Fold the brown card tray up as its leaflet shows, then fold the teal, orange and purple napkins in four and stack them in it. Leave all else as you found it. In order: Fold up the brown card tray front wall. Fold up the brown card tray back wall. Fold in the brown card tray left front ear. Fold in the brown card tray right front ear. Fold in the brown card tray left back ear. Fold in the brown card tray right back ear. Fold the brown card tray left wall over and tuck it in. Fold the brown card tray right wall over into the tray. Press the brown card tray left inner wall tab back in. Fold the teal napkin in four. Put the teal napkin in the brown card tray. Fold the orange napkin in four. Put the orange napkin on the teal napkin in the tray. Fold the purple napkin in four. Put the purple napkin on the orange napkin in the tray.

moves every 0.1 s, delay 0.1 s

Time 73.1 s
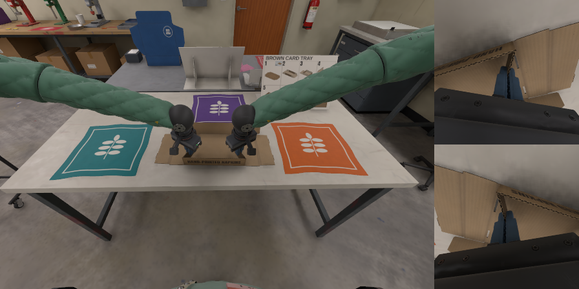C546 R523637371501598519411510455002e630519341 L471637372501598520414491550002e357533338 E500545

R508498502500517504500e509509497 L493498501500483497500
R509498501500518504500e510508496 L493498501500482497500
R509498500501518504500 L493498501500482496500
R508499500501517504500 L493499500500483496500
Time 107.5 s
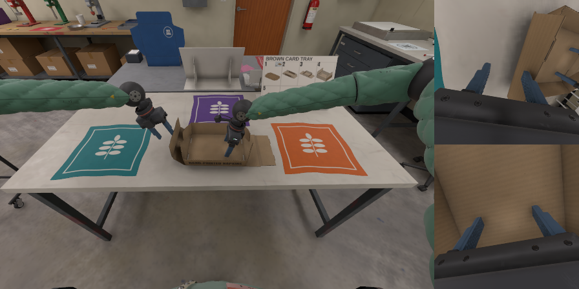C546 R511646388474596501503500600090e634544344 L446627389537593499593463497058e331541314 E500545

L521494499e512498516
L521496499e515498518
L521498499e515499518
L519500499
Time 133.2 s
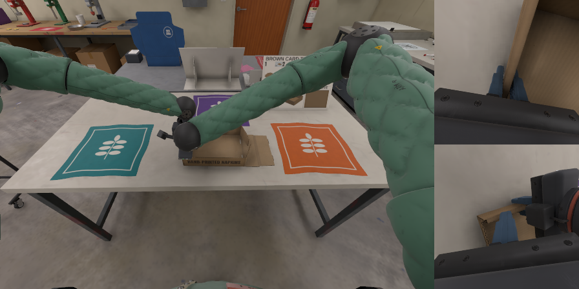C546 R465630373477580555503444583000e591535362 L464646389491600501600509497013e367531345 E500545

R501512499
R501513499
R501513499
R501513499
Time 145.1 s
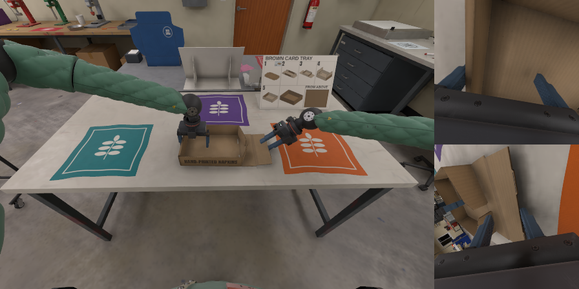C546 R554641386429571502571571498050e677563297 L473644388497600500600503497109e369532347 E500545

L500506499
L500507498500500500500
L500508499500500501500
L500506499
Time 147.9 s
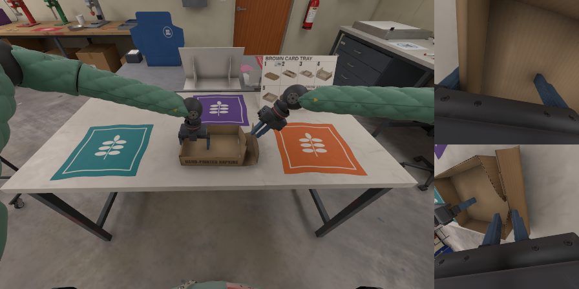C546 R540625387447585502585553497021e668550312 L474647388498600500600502497109e370534348 E500545

R495506499
hold
hold
hold
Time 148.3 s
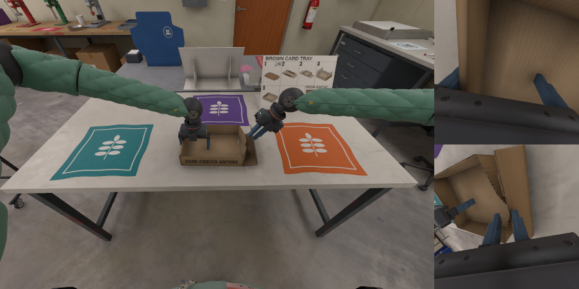C546 R538628387447585502585553497020e667551313 L474647388498600500600502497109e370534348 E500545

R503503499499500493500
R507506499499500487500e485486517
R507505499500500484500 Le512502507
R507505499500500483500
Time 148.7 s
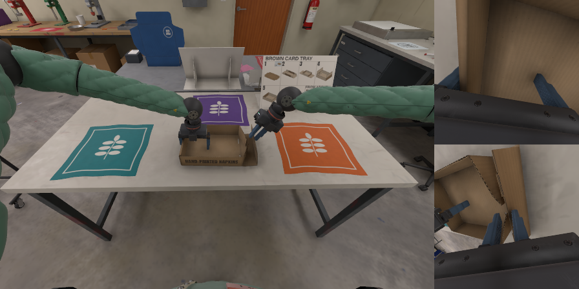C546 R540629387458591501591542497020e663544317 L474646388498600500600502497109e370533348 E500545

R506506499500500483500
R506509499500500484495
R504510499500500488500
R504511499500500491489
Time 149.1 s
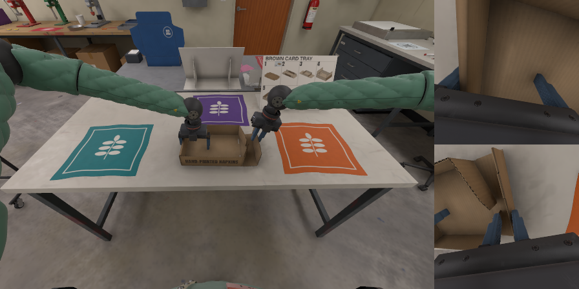C546 R543633386478598501597522497021e658540323 L474647388498600500600502497109e370533348 E500545

R505512499500500494500
R505511499500500497500
R503507499
R501501499
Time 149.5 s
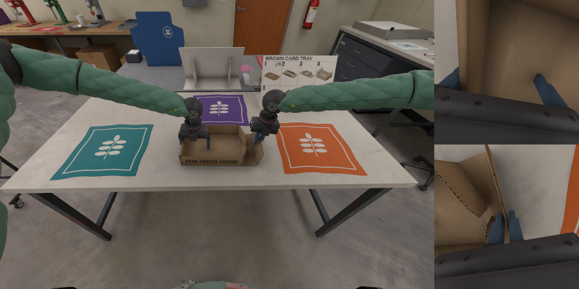C546 R546639386487599500599513497009e656541326 L475647388498600500600502497109e370533348 E500545

hold
R499498499500500499491
hold
hold
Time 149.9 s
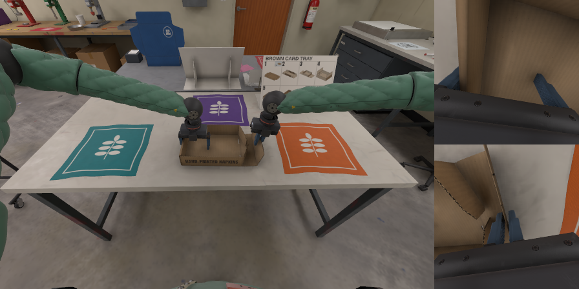C546 R546639386488599500599512497009e655540326 L475647388498600500600502497109e370533348 E500545

hold
R500499499500500500500
hold
hold
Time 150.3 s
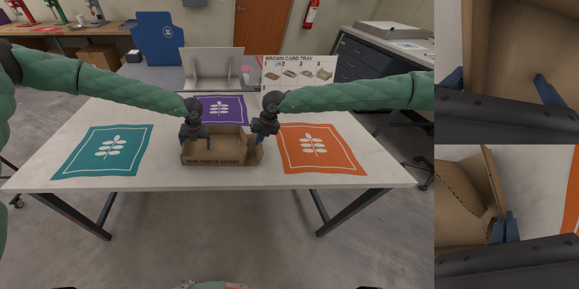C546 R546639386487599500599513497002e655541326 L475647388498600500600502497108e371533348 E500545

hold
R498496499500500498500
R497492499500500496500
R496489499500500494500
R496489500500500493500
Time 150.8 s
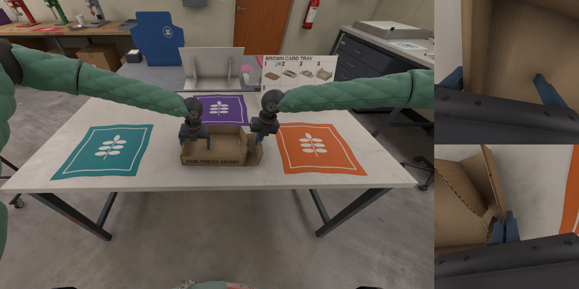C546 R545637386491600500600509497002e653538328 L475647388498600500600502497108e370533348 E500545

R494488500500500493500
R493488499500500493500
R492487499500500492500
R490488499500500492500
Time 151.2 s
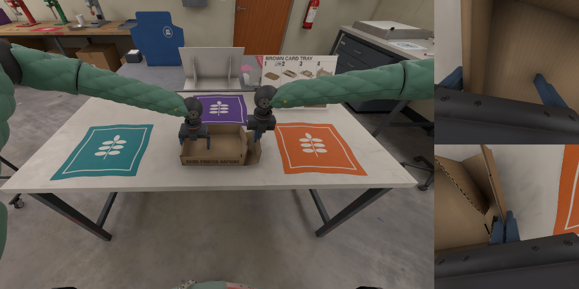C546 R544633386503600500600497497002e646533333 L475646388498600500600502497108e370533348 E500545

R488488499500500492500
R487488499500500493500
R485488500500500494500e477490515
R483489500500500496500e477491514
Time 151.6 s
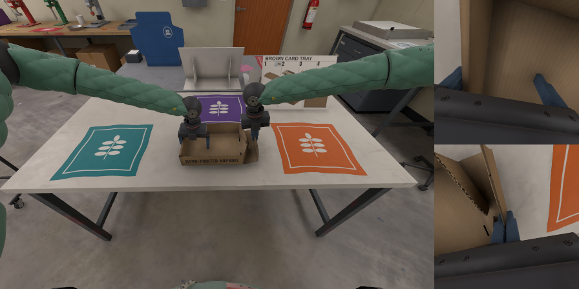C546 R542630386519598499598481497002e636528339 L474646388499600500600501497107e369533347 E500545

R483489499500500498500
R483490499500500500500
R484491499
hold
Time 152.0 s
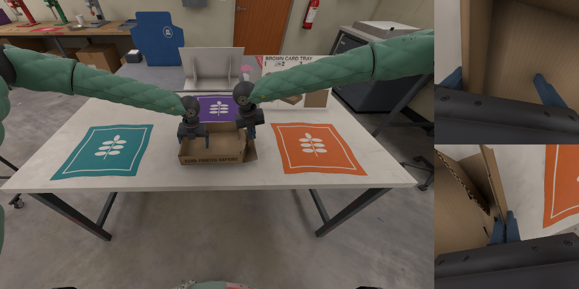C546 R539628387529596499596471497004e630524343 L474645389501600500600499497107e367534347 E500545

hold
hold
hold
R494497499500500509500
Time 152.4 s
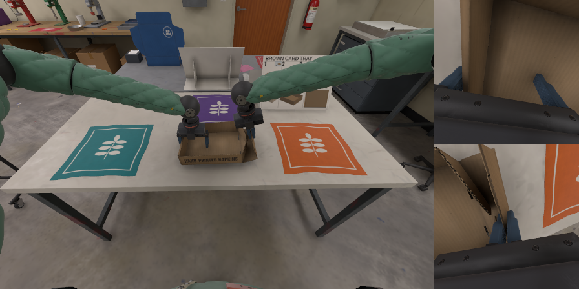C546 R539628387529596499596471497005e630524343 L474645389501600500600499497107e367533347 E500545

R499500499500500513500
R502503499500500516500
R505505498500500517500
R506507498500500517500
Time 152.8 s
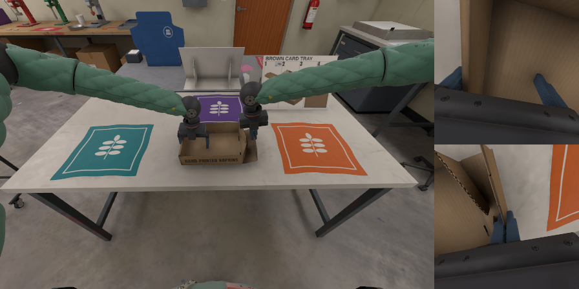C546 R542631387515599500599485497002e638528339 L474646389500600500600500497107e369533347 E500545

R508507499500500516500
R509507499500500515500
R508508498500500516500
R508509498500500517500e524523479
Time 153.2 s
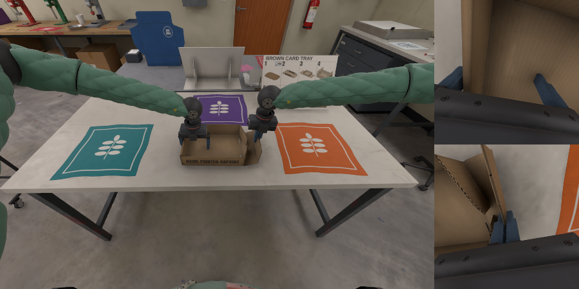C546 R545635386491600500600509497002e652537328 L475647388498600500600502497108e370533348 E500545

R507509498500500518500
R506507498500500518500
R505506498500500516516
R504502499500500513500
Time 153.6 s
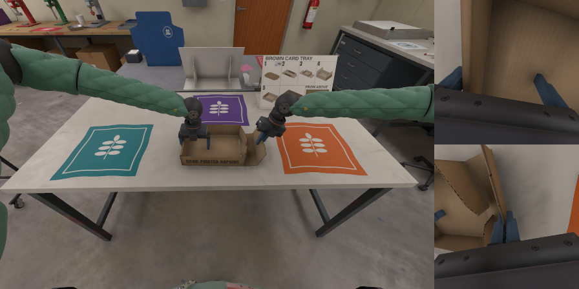C546 R547639386464593501593536498002e664547317 L475647388498600500600502497108e370533348 E500545

R504500499500500510520
R503498500500500505500
R501498499
hold
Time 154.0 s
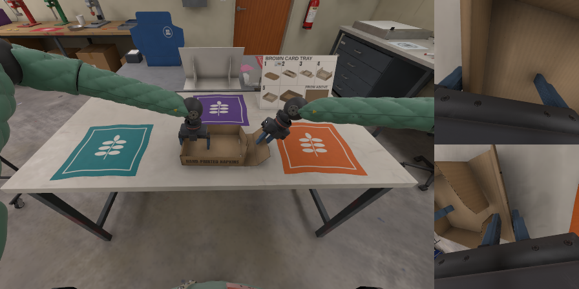C546 R549639386453588501588547498022e669553310 L474647388498600500600502497109e370533348 E500545

hold
hold
R505488499
R510478499500500500497
R512475499e505492493
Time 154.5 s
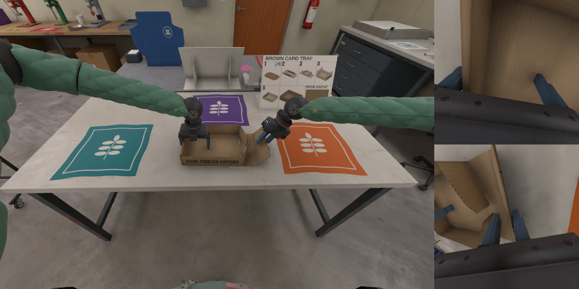C546 R550637386453588501588547498022e670552309 L475647388498600500600502497108e370533348 E500545

R508480496500500499500e501491497
R493485486500500493490
R477493474499500487481
R468502470500500485500
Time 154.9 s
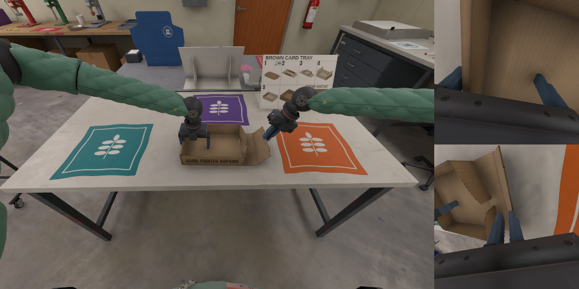C546 R552628384457590501590543497008e671546306 L474646389498600500600502497109e369533348 E500545

R468515470500500486500
R471519478500500491500 L497505499
R474518487500500495500
R474511497
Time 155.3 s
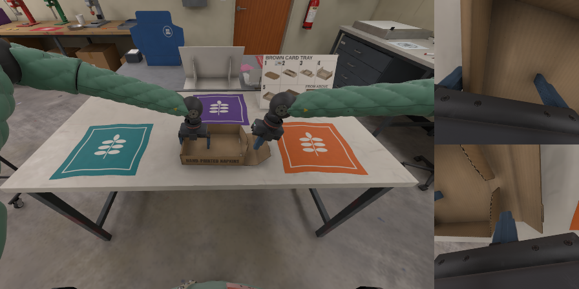C546 R538634372475597501597525497000e660542322 L475646388498600500600502497109e370533348 E500545

R473503504e475501526
R473499504e476498524
R477498500
R478499494
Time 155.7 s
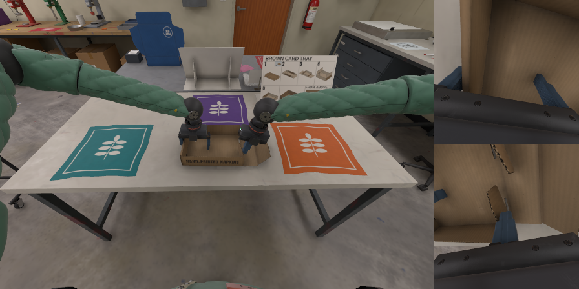C546 R528637373476597501597524497000e652543329 L475647388498600500600502497108e371534348 E500545

R479499490
R482498486
R486498485
R492499490
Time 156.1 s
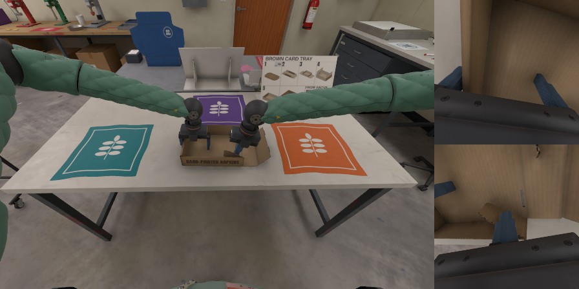C546 R519637369476597501597524497000e647543334 L475647388498600500600502497109e371534348 E500545

R497499496
hold
hold
R510499509
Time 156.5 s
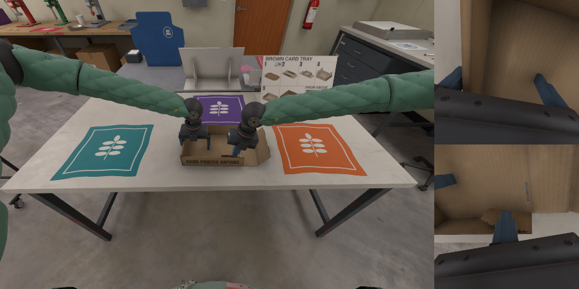C546 R518637367476597501597524497000e646543335 L475647388498600500600502497109e371534348 E500545

R521499518e511501491
R529499515e516501486
R532498508e518504483
R532498511e517503484
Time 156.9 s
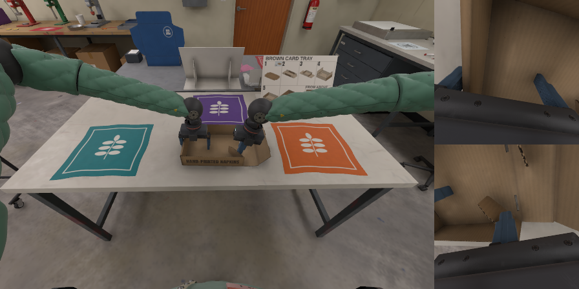C546 R526637372476597501597524497000e651543330 L475647388498600500600502497109e371533348 E500545

R530499520
R522499533
R514500542 L497505499500500503500
R502499545e482503518
